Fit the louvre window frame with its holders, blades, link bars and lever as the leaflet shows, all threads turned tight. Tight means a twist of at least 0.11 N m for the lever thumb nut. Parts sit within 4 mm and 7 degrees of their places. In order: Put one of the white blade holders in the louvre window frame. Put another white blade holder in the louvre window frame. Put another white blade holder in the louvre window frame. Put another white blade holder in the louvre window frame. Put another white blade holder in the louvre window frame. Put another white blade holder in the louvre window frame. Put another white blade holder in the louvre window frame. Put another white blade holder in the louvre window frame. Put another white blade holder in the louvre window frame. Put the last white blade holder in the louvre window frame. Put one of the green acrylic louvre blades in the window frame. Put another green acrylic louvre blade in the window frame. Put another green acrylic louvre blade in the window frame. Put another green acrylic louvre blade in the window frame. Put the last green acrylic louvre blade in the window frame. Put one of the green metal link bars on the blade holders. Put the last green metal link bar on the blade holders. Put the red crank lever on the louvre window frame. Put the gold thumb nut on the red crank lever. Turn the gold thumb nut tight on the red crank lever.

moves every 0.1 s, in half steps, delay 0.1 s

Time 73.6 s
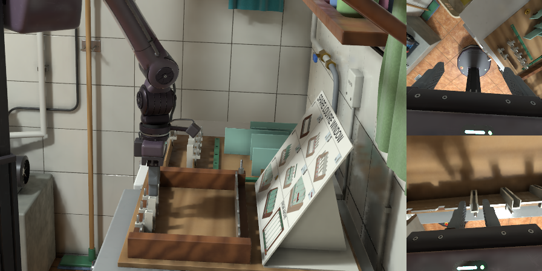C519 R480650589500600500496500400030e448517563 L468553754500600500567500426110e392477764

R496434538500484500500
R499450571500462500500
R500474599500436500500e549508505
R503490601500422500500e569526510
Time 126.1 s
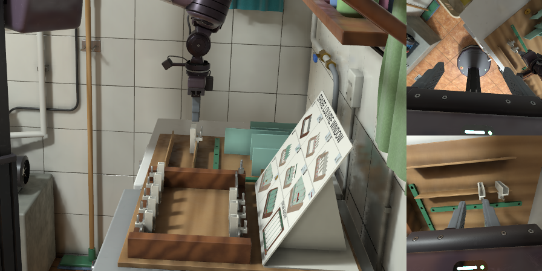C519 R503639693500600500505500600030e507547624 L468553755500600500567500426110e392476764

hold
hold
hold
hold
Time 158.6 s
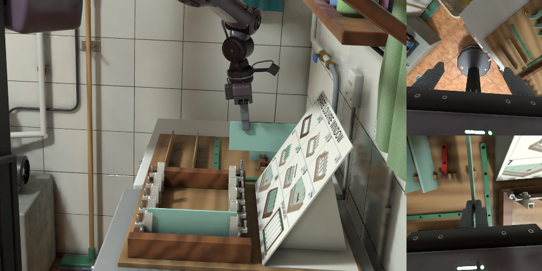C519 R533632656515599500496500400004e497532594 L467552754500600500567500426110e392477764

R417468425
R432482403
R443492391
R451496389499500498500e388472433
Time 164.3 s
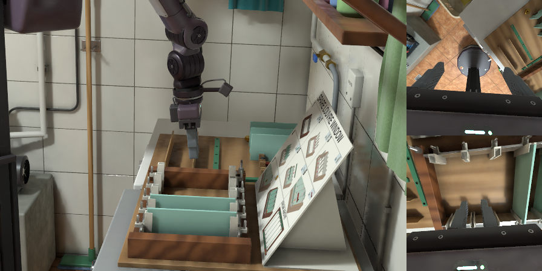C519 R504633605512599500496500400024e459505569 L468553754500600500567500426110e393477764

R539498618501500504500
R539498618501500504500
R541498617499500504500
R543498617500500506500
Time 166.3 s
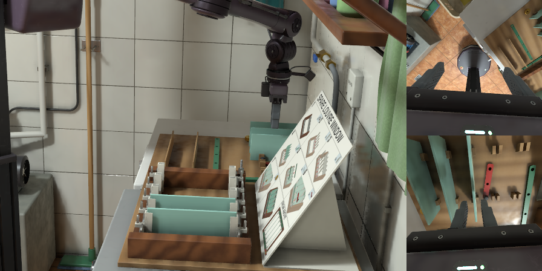C519 R559640686500600500496500400024e508545638 L467552754500600500567500426110e392476764

R496522501
R496536499
R496544499
R496536499
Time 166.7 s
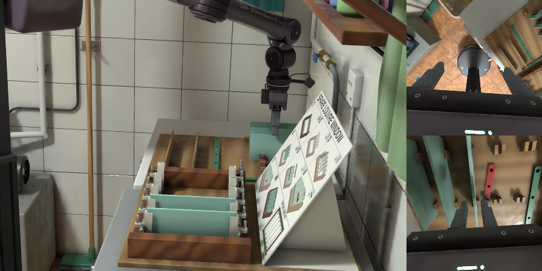C519 R559647686500600500495500400024e508548640 L468553754500600500567500426110e392476764

R496520499
R493508498
hold
R496496499
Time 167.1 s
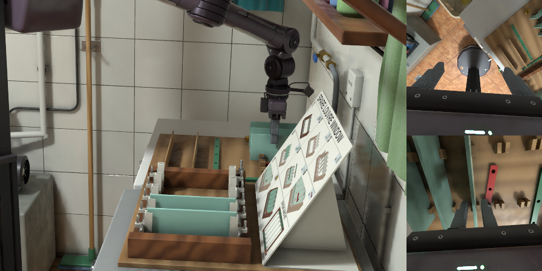C519 R559651686500600500496500400024e507551643 L468553754500600500567500426110e392476764

R496496499500500500476
hold
hold
hold
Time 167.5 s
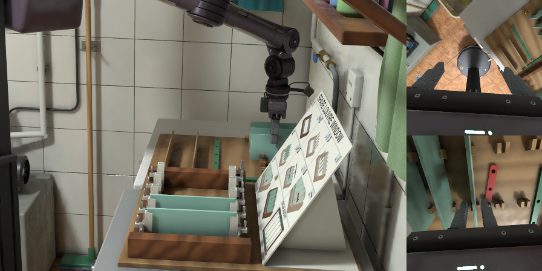C519 R559651686499600500496500400024e507551643 L468552754500600500567500426110e392476764

hold
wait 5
R494496500
hold
hold
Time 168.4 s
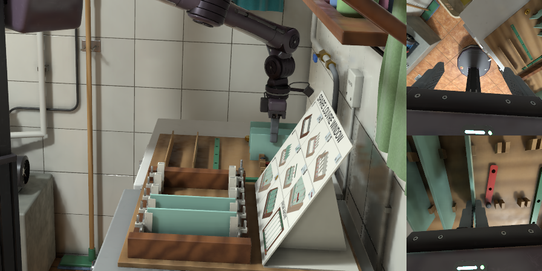C519 R559651686499600500496500400004e507551643 L468553754500600500567500426110e392476764

hold
R495484497
R493470498
R485450492
R472438483
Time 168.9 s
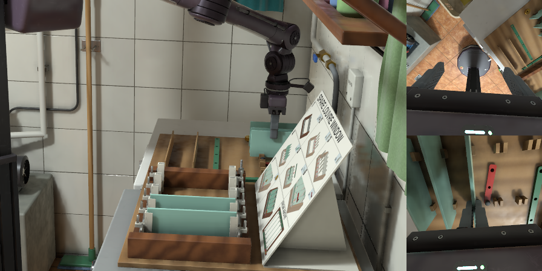C519 R558647686500600500496500400004e507549641 L468553754500600500567500426110e392476764

R446440463
R426446450
R414452437500500500500
R407454432500500500500
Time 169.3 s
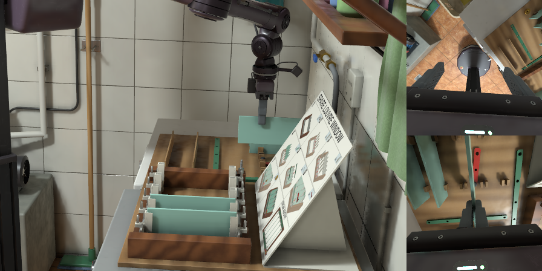C519 R547635677500600500496500400004e507544621 L468552754500600500567500426110e392476764

R409460426500500500500
R416466420500500500500
R424474411
R430482403500500500500
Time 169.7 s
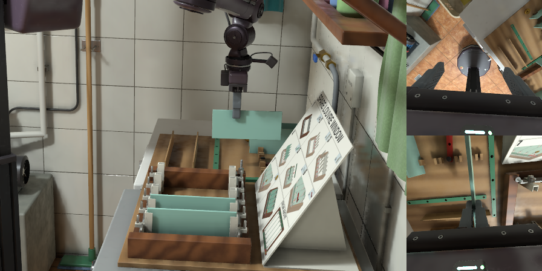C519 R528626660502600500496501400004e499537598 L467552754500600500567500426110e392477764

R436488395
R443492389500500500500
R448496388
R453498389e417444446
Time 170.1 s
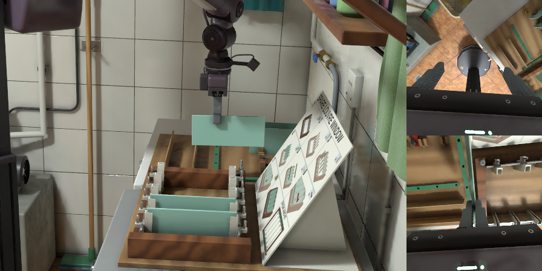C519 R515624636502600500496500400004e484525579 L468552754500600500567500426110e392477764

R453498389499500498500e411448454
R453498389
R453498389
R453498389
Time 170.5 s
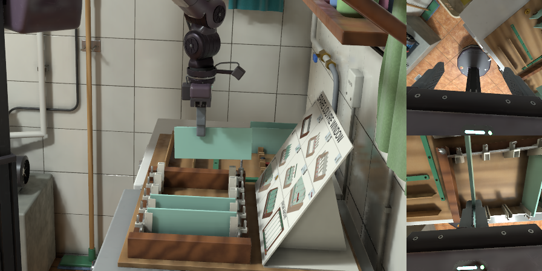C519 R505624612503600500496500400004e464512569 L467552754500600500567500426110e392477764

R457504398499500498500
R463510411
R475516438e477494498
R486520471
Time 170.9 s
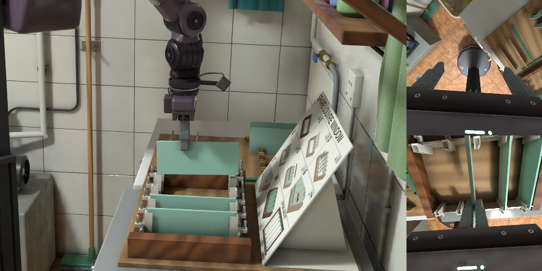C519 R496626590503600500496500400004e449502567 L467552754500600500567500426110e392477764

R493514491
R498504499
hold
hold
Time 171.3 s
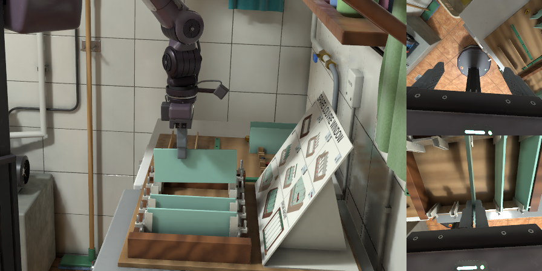C519 R496629588503600500496500400004e448503567 L468553754500600500567500426110e392477764

R496502499
R498510499
R500510500
R498508501
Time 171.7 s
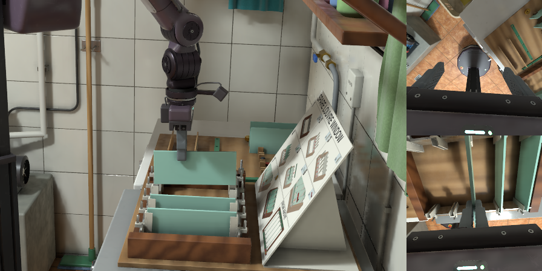C519 R496631588503600500496500400004e449503567 L467552754500600500567500426110e392477764

R494504502
R490502501
R490502501
R494506500
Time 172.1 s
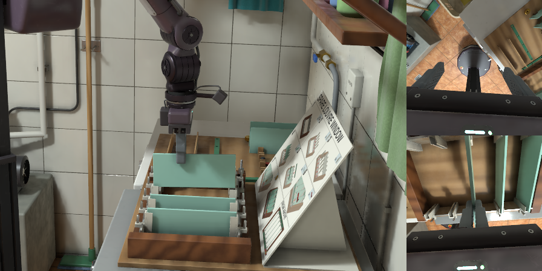C519 R495632588503600500496500400004e450504567 L468553754500600500567500426110e392477764

R500514500499500502500
R504524499499500504500
R504534499499500504500
R500544500
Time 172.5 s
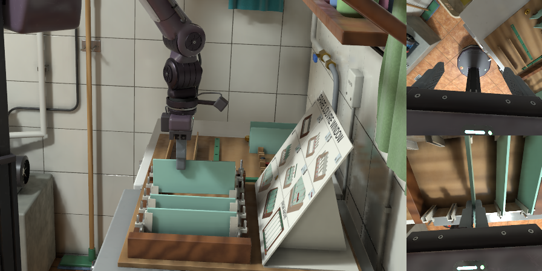C519 R495637588501600500496500400004e453506567 L467552754500600500567500426110e392477764

R498548501500500500500
R496544501
R496532501
R496522501
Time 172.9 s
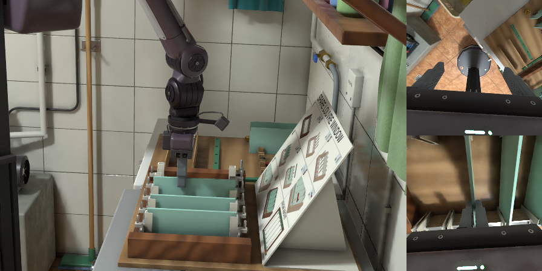C519 R496647588500600500496500400004e462512568 L468553754500600500567500426110e392477764

R496510501
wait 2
R498498499
hold
R498498501500500500520
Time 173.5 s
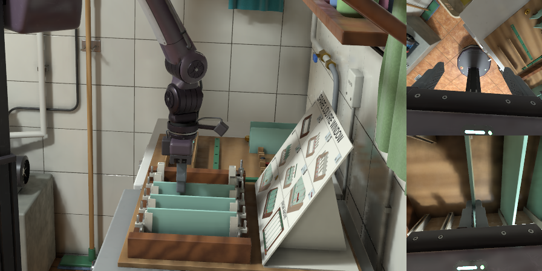C519 R496649588500600500496500400004e464514569 L467553754500600500567500426110e392477764

R498498501
hold
hold
hold
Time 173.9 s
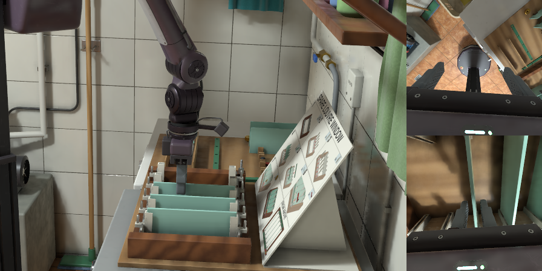C519 R496649588500600500496500400024e464514569 L468553754500600500567500426110e392477764

hold
R498492501
R498478501
R496454501
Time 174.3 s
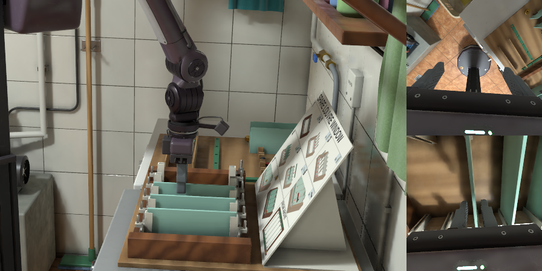C519 R496648588500600500496500400024e464513569 L468553754500600500567500426110e392477764

R495426504e449468489
R506426529
R520450573
R531476606
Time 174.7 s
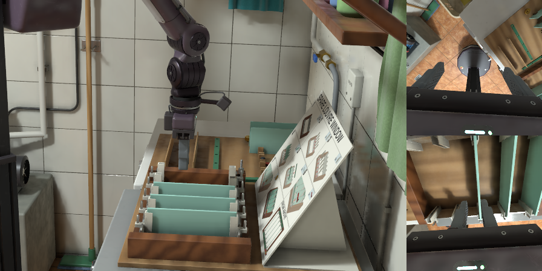C519 R497634593501600500496500400024e455508567 L467552754500600500567500426110e392476764

R539492618
R541498617
R536498617
R532498616
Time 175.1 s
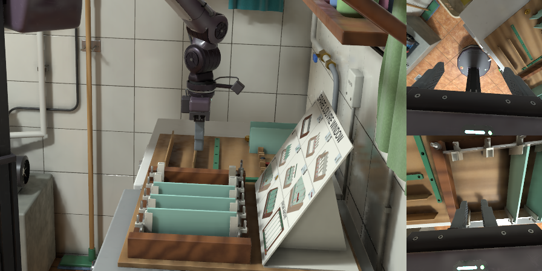C519 R506633618500600500496500400024e469516570 L468553754500600500567500426110e393477764

R532498616
R534498617
R536498617
R536498617
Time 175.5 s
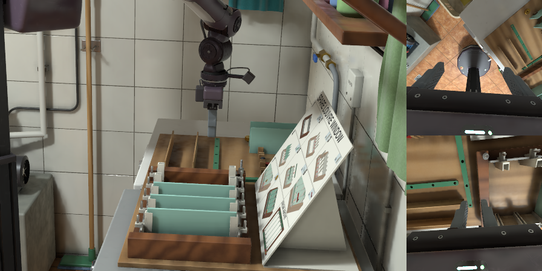C519 R514633644500600500496500400024e487528582 L467552754500600500567500426110e392476764

R536498617
R538498614e559536602
R542498613
R553500608
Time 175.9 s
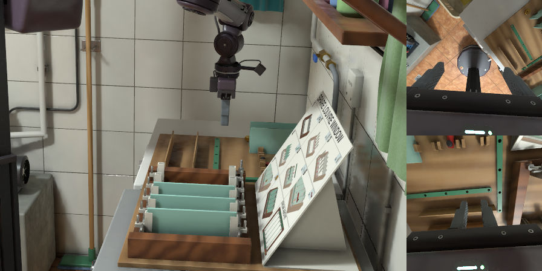C519 R524633670500600500496500400024e501538601 L468553754500600500567500426110e392477764

R563506599
R576508587502500499500
R588512571
R592514556e508496618
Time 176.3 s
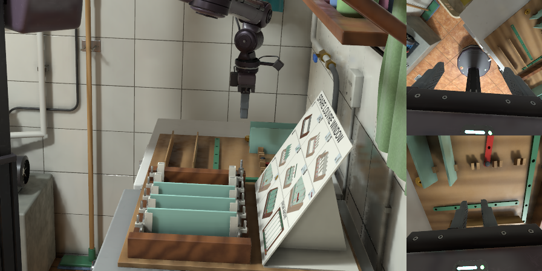C519 R540635691499600500496500400024e508543625 L468553754500600500567500426110e392477764

R582516542e499490616
R571512530e489494611
R547512518e484506594
R527508509
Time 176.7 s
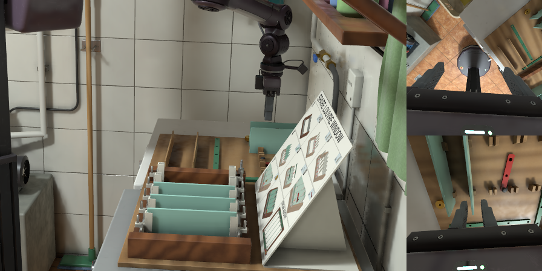C519 R557638700499600500496500400024e508542649 L468553754500600500567500426110e392476764

R508506500
hold
hold
hold
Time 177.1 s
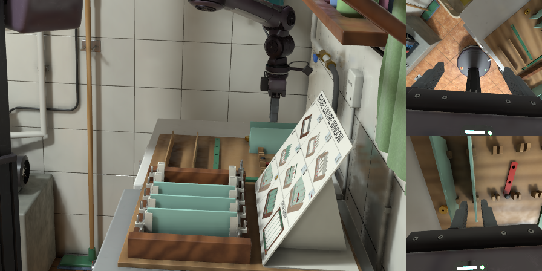C519 R560640701500600500496500400024e506543656 L468552754500600500567500426110e392476764

hold
hold
hold
R491498498
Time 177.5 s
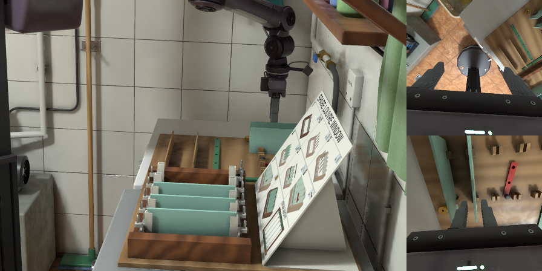C519 R560640701500600500496500400024e506543656 L468553754500600500567500426110e392476764

hold
hold
hold
R494508500
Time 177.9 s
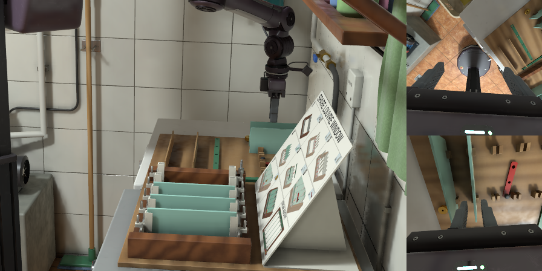C519 R560640701500600500496500400024e506544656 L468552754500600500567500426110e392476764

R492520500
R494536500
R494544500
R491536498
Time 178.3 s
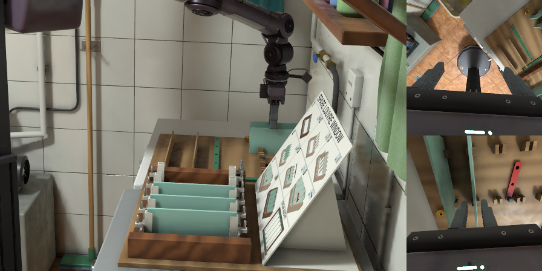C519 R560647701499600500496500400024e504547660 L468552754500600500567500426110e392476764

R493520498e473524545
Re483512530
hold
hold
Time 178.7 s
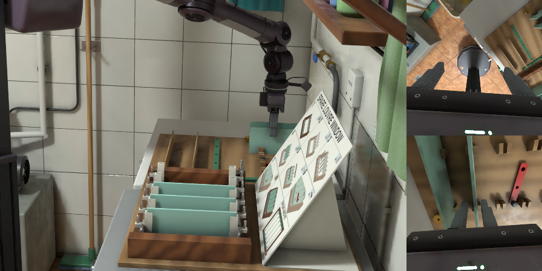C519 R560651702500600500496500400024e500551667 L468552754500600500567500426110e392476764

R490496494500502500476
hold
hold
hold
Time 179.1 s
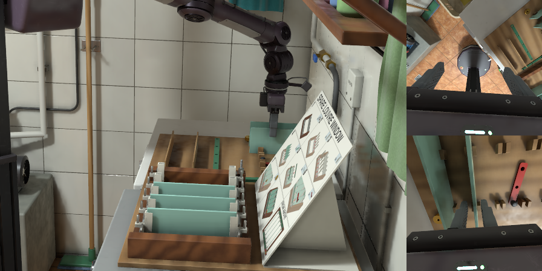C519 R560651701499600500495500400024e499552668 L468553754500600500567500426110e392476764

hold
hold
hold
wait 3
R491482498
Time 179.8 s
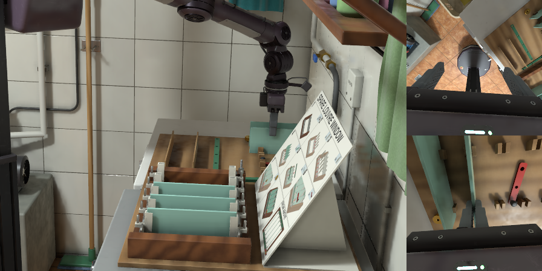C519 R560651701499600500495500400004e499552668 L468553754500600500567500426110e392476764

R488470495
R478460489
R472454483
R469452477
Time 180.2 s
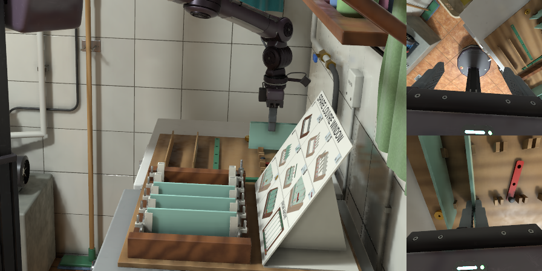C519 R559647701500600500495500400004e505547658 L468553755500600500567500426110e392476764

R453456472
R435458460500498500500
R427458452e506478409
R417456440e496476404
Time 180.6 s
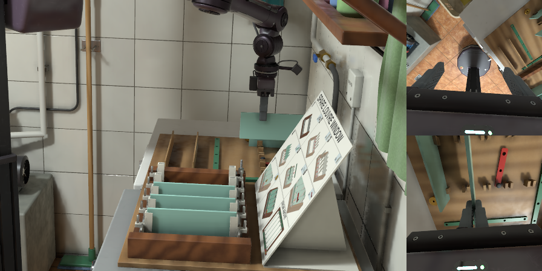C519 R550637694500600501495501400004e509542636 L468553754500600500567500426110e392476764

R408456428500500500500e486480398
R408462413e478476398
R415468403
R424478397498498501500
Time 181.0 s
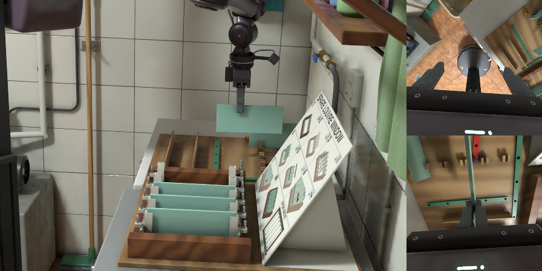C519 R531628678502600501495501400004e506536612 L468552754500600500567500426110e392476764

R432486390
R439494384500500500500
R444496381
R448498379
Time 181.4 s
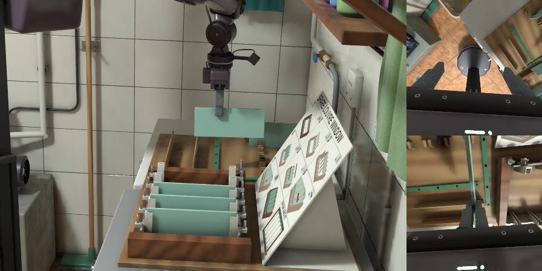C519 R517625654502600500496500400004e493531588 L468553754500600500567500426110e392477764

R449498381499500498500
R449498381
R451500381
R453504390e401460463
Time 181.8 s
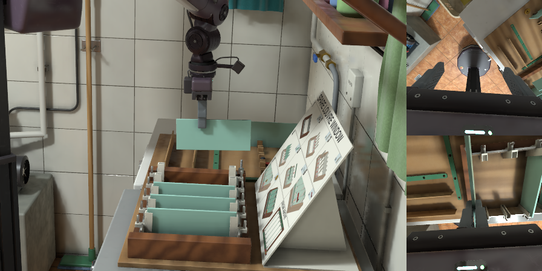C519 R506625627503600500496500400004e470520570 L468552754500600500567500426110e392477764

R459510403
R472518435
R485522467
R495514489
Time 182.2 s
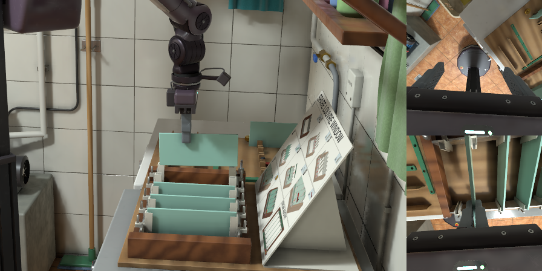C519 R497627607503600501496501400004e453513565 L467552754500600500567500426110e392477764

hold
hold
hold
R494496500499500498500
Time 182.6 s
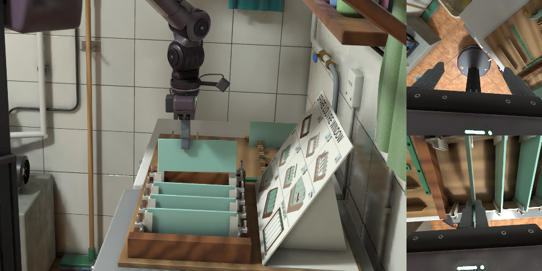C519 R497629606503600500496500400004e453513565 L468553754500600500567500426110e392477764

R496498499
R498502501
R498506501
R496508499
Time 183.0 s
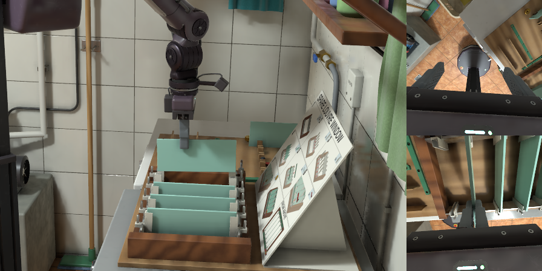C519 R497630605503600500496500400004e453513565 L467552754500600500567500426110e392477764

R496508499
R494506500
R490502501
R488502501
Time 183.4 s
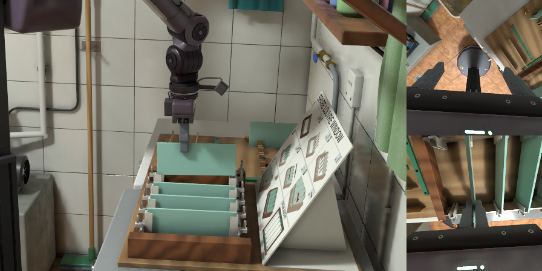C519 R496632605503600500496500400004e454513565 L468553754500600500567500426110e392477764

R492506500
R498510501501500502500
R502516499499500504500
R504526499499498504500
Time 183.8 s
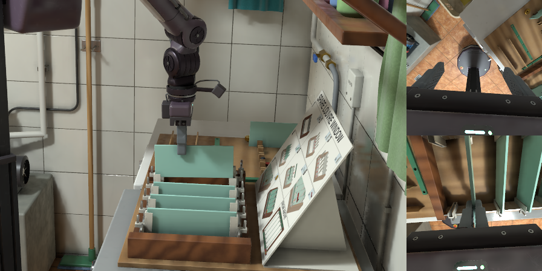C519 R495633605503600500496500400004e455513565 L467552754500600500567500426110e392477764

R502540499501500504500
R498546501501500502500
R498546501
R498540501e530524510
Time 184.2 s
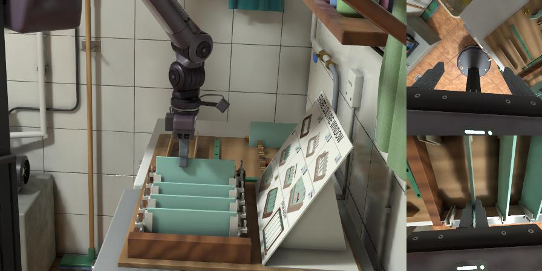C519 R496642605499600500496500400004e463517567 L468553754500600500567500426110e392477764

R496530499
R496516499
R498506501
R498500501
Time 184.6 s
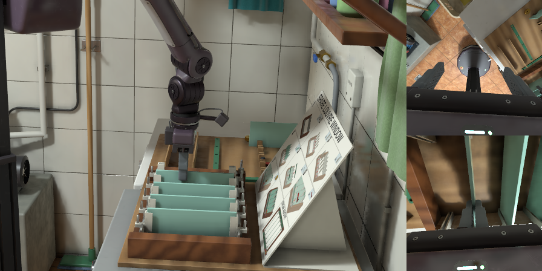C519 R496649605500600500496500400004e467520569 L468552754500600500567500426110e392477764

hold
hold
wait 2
R500498500
R501498502
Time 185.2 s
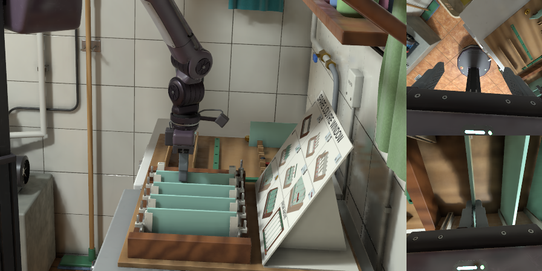C519 R496650605500600500496500400004e468520569 L468553754500600500567500426110e392477764

hold
hold
hold
R498498499500500500520
